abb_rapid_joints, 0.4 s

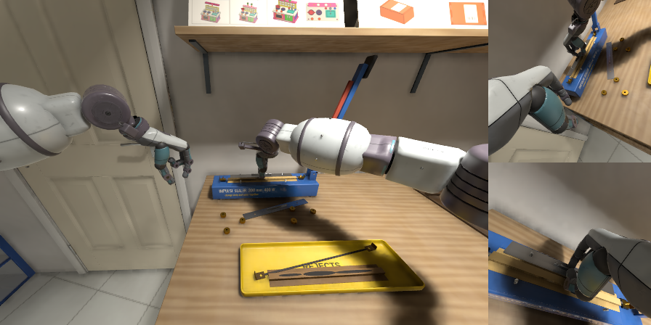R joints 130 18 -93 82 61 -68 62, 900 99 75, 1 0 -100, 99 16 1, 0, tips 24 48 132, 27 69 135, 9 56 78. L joints -28 101 78 121 91 -64 18, 655 339 181, 0 0 -100, -90 43 0, 14, tips 22 -33 153, 23 -82 154, 9 -54 93. Torso joints 289. Base. Head 14 26. Camera 265 22 449, 87 22 -44, 24 -97 0
T_ROB_R: MoveAbsJ [129.7,17.8,-93.3,82.3,61.2,-68.1,62.2], vmax, fine, tool0;
T_ROB_R: g_MoveTo 0.0;
T_ROB_R: Set_thumb [24.2,48.2,132.4];
T_ROB_R: Set_index [27.4,69.3,135.5];
T_ROB_R: Set_middle [8.9,55.6,78.5];
T_ROB_L: MoveAbsJ [-27.8,101.1,77.7,120.7,90.5,-63.8,18.3], vmax, fine, tool0;
T_ROB_L: g_MoveTo 14.5;
T_ROB_L: Set_thumb [21.7,-33.3,153.4];
T_ROB_L: Set_index [22.8,-82.4,154.5];
T_ROB_L: Set_middle [8.8,-54.0,92.5];
Set_torso [288.7];
Set_base [0.0,0.0,0.0];
Set_head [13.9,25.9];

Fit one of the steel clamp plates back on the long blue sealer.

T_ROB_R: MoveAbsJ [130.2,17.9,-92.9,82.4,61.6,-68.7,61.9], vmax, fine, tool0;
T_ROB_R: g_MoveTo 0.4;
T_ROB_R: Set_thumb [24.3,46.6,132.5];
T_ROB_R: Set_index [27.4,69.9,135.4];
T_ROB_R: Set_middle [8.9,55.6,79.4];
T_ROB_L: g_MoveTo 14.8;
T_ROB_L: Set_thumb [21.7,-33.4,153.4];
T_ROB_L: Set_index [22.2,-82.4,154.3];
T_ROB_L: Set_middle [8.7,-54.0,92.6];
Set_base [0.1,-0.1,0.0];
